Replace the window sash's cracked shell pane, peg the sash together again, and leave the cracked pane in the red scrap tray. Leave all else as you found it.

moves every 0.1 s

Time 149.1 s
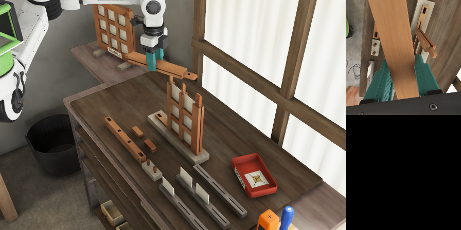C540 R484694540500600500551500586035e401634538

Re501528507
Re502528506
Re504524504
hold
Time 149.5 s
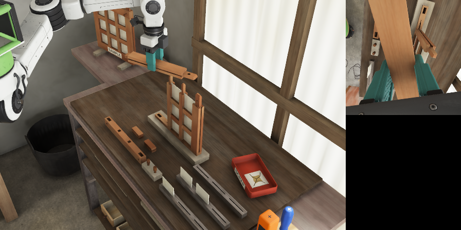C540 R484694540500600500551500586035e402645540

hold
hold
hold
R498503501500498495500
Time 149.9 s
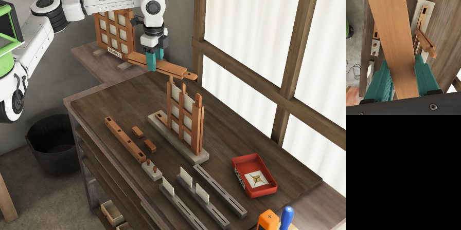C540 R484694540501600500550499586035e402646540

R496508503500495491500
R493512505500493487500
R494514505501492485500
R493514505501491483500
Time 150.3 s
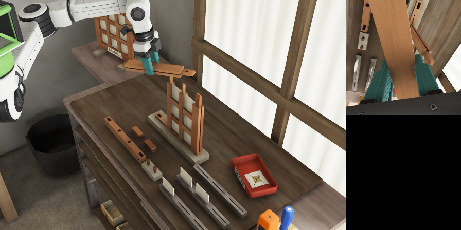C540 R482699542517599502542491591035e390652543

R493514506501491483500
R492513506500491483500
R492513506500491483500
R492513506501491483500
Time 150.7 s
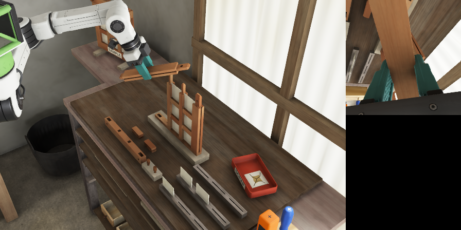C540 R479705544540591506526482595035e374664542

R492513506501491484500
R493513507501491484500
R494513507500491484500
R495512507500491483500
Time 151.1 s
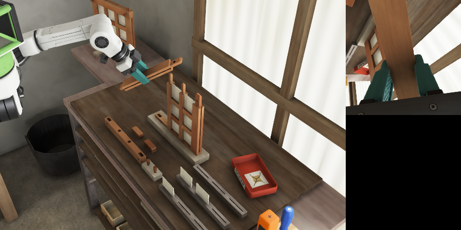C540 R476712547561578515506477597035e360678538

R495512507501491483500e474534482
R496512507501491484500
R497512508501492484500
R499512508501491483500
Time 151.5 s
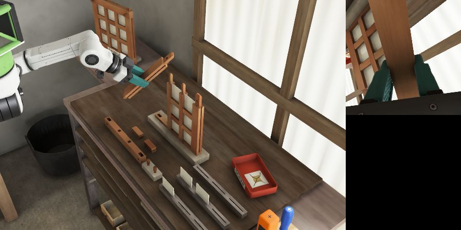C540 R474717551575561524488476596035e350693530

R500512508501491483500
R501511508501491484500
R501511509501491484500
R501511509501491483500
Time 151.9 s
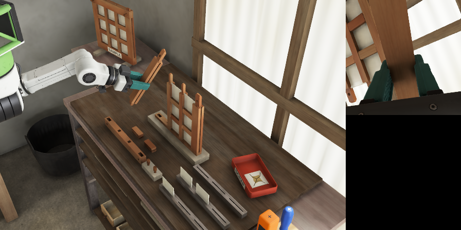C540 R475722555584541536470480593035e346712518

R502512509501491483500
R502512509500491484500
R501511509500491484500
R501511509501491483500
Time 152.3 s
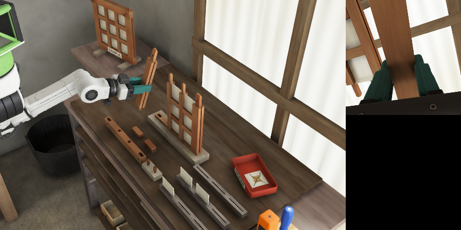C540 R475726558586523546456488589035e348728503

R502512510501491483500
R506514512501491485500
R511516515501493487500
R516516516500495491500
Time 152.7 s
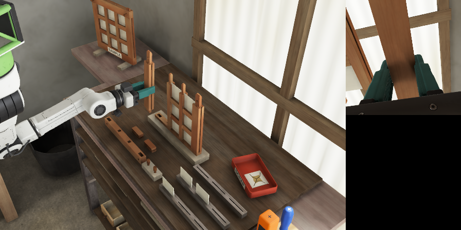C540 R479733564582502557443499582035e356739492

R519515516500497495500
R519512512
R516509510
R509505506
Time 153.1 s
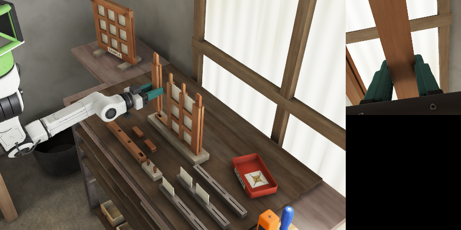C540 R486738569581500558442500581035e364740495

hold
hold
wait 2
R501504500
R502509500
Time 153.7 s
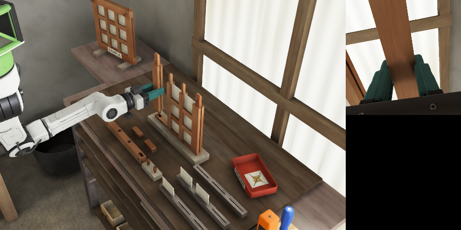C540 R486738569581500558442500581035e365739496

R502511499
R501510499
R500510500
R500510500
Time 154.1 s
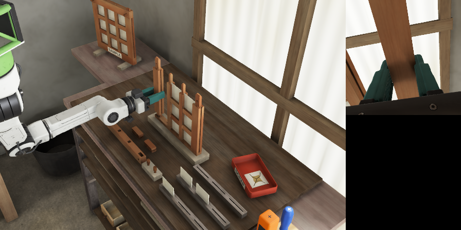C540 R487743569581500558442500581035e365739496

R500509500
R500508500
hold
hold
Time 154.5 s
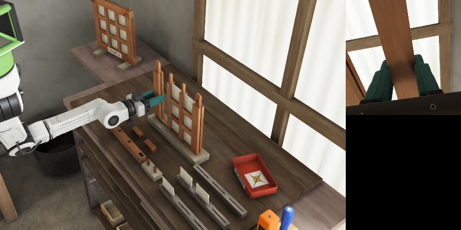C540 R487747569581500558442500581035e365739497

R500500499
hold
hold
R500500500500500500521
hold
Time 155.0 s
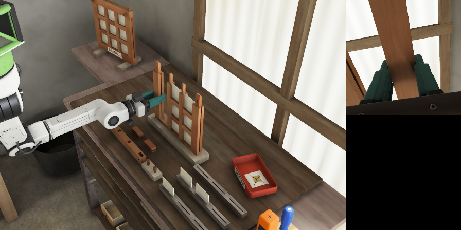C540 R487747569581500558442500581035e365739496

R500500500
R500500500
hold
hold
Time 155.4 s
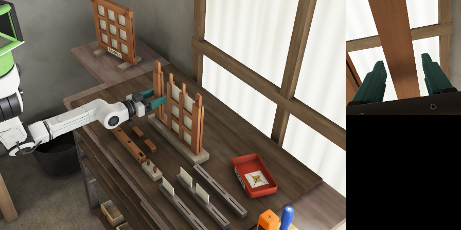C540 R487747569581500558442500581056e365739497

hold
hold
hold
hold
R500492500497500504500
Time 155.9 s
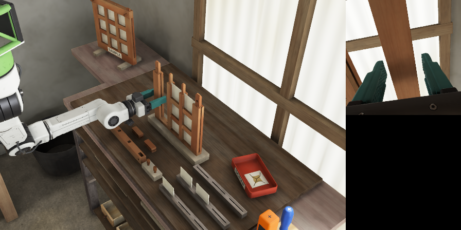C540 R487747569581500558442500581056e365739497

R499483499494500508500
R499475499492500512500
R498473498490500515500
R498475498489500516500
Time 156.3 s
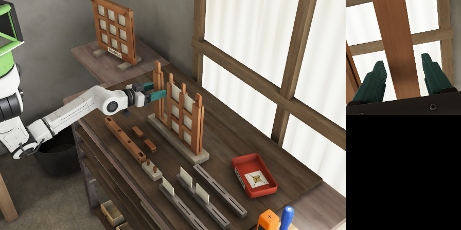C540 R487738569580519557442500582056e368741495

R498478499489500516500
R499483500489500516500
R499486499488500516500
R500489499488500516500
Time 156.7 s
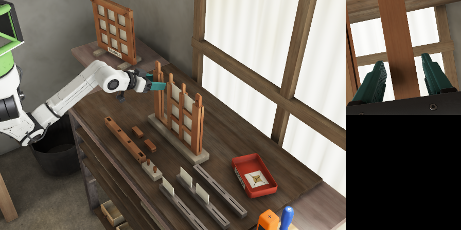C540 R486731569574542552442500582056e372734507

R500490500489500516500
R500491500489500516500
R499491499489500516500
R499490499489500516500e517463531
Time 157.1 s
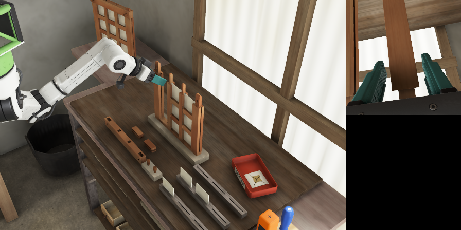C540 R486727568559568542442500582056e378720522

R499491499489500516500e519462528
R499493499489500516500e521465524
R499495499489500515500e523468519
R499498500489500515500
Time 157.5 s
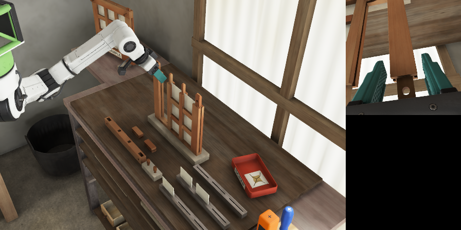C540 R485724568542586530442500582056e386705532

R499501499489500516500
R500503499489500516500
R500502500489500516500
R499502500489500516500
